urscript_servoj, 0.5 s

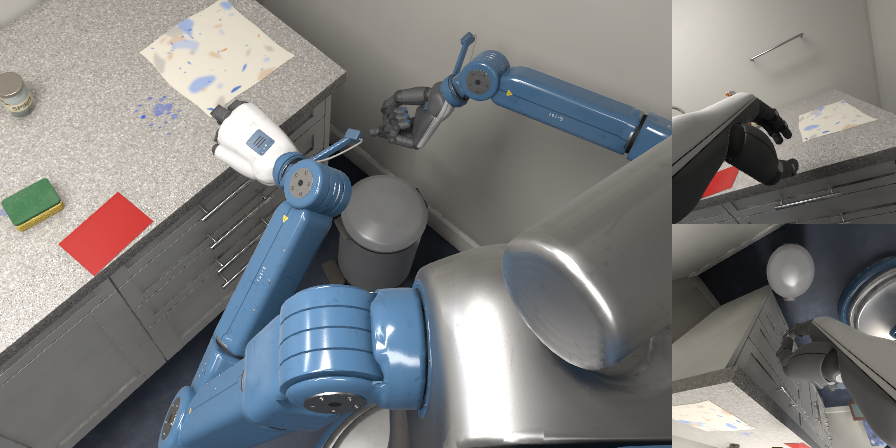R joints 56 23 -78 83 -96 49 -27, 744 150 890, 19 96 -21, -18 -18 -97, 0, tips 47 111 134, 41 156 173, 7 57 91, -14 53 83, -31 53 77. L joints -5 26 -12 139 -32 -91 69, 591 392 1018, 48 20 -85, -51 -72 -46, 42, tips 22 -35 177, 33 -98 178, 9 -98 178, -14 -57 94, -31 -55 85. Torso joints 477. Camera -135 283 2102, 45 -4 -89, -2 -100 4
servoj([0.9737, 0.4022, -1.3558, 1.4435, -1.6787, 0.8508, -0.4669]) # right
rq_move(255) # right
set_thumb([0.047, 0.111, 0.134]) # right
set_index([0.041, 0.156, 0.173]) # right
set_middle([0.007, 0.057, 0.091]) # right
set_ring([-0.014, 0.053, 0.083]) # right
set_little([-0.031, 0.053, 0.077]) # right
servoj([-0.0938, 0.4609, -0.2018, 2.4285, -0.5554, -1.5810, 1.1991]) # left
rq_move(177) # left
set_thumb([0.022, -0.035, 0.177]) # left
set_index([0.033, -0.098, 0.178]) # left
set_middle([0.009, -0.098, 0.178]) # left
set_ring([-0.014, -0.057, 0.094]) # left
set_little([-0.031, -0.055, 0.085]) # left
set_torso([0.477])

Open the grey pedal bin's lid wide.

servoj([1.1328, 0.2593, -1.4627, 1.4795, -1.8847, 1.0784, 0.1587]) # right
set_thumb([0.046, 0.111, 0.134]) # right
servoj([-0.3027, 0.5352, -0.3083, 2.4233, -0.7511, -1.3364, 1.3427]) # left
rq_move(176) # left
set_middle([0.009, -0.099, 0.178]) # left
set_ring([-0.015, -0.057, 0.094]) # left
set_little([-0.030, -0.056, 0.084]) # left
